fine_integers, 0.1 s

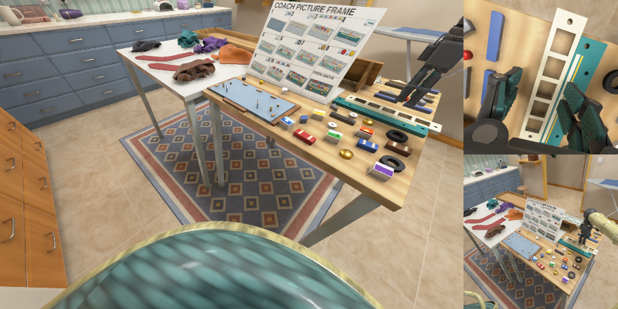R 783 -326 892, 0 0 -100, -91 42 0, 65. Base. Camera 110 30 1135, 62 25 -74, 38 -92 0
78302,-32634,89237,16929,-26458,47,6485,0,0,0

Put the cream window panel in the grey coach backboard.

75731,-36412,89280,16934,-26453,33,6485,1,0,1
